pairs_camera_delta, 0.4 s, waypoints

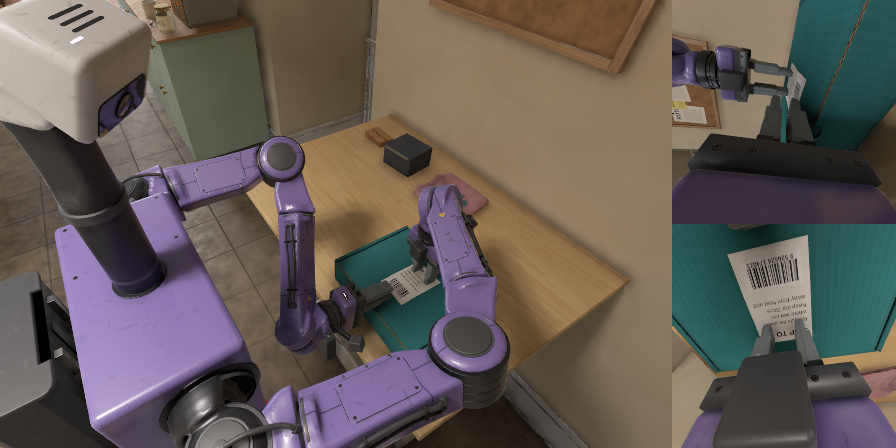R 204 112 887, 1 71 71, -52 -60 60, 32. L 106 146 835, 85 -29 44, -9 74 67, 13. Base. Camera 795, 0 -71 -71

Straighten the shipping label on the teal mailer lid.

R: position x=+0 y=+1 z=+2 rotation rx=-0.1 ry=-0.1 rz=+0.1 grip=-1 | L: position x=-19 y=+3 z=-8 rotation rx=+0.0 ry=-0.2 rz=-0.1 | base forward=+0 left=+0 turn_left=+0.0
